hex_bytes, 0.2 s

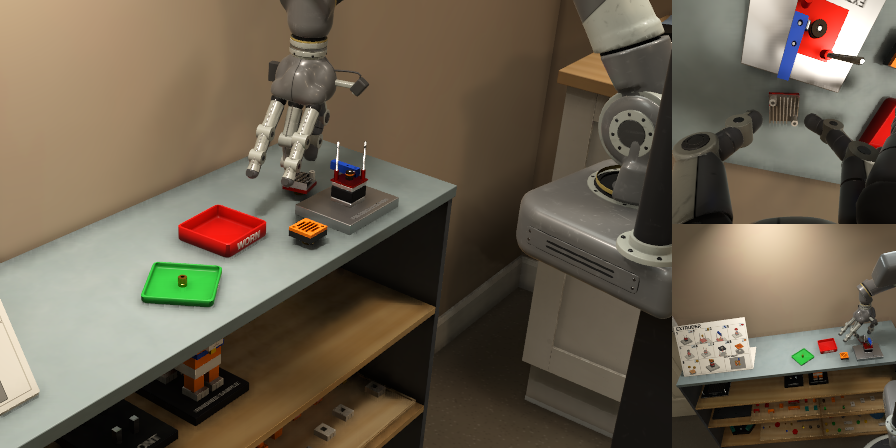R -18 688 1600, -2 100 -2, -38 -2 -93, 50, tips 0 -38 176, 30 124 157, 0 35 179, -30 124 157. Camera 757, 3 45 89, 100 -6 0

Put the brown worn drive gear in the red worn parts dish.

8798216B48097F4A5DD3C80087F800800800800800774800800800800
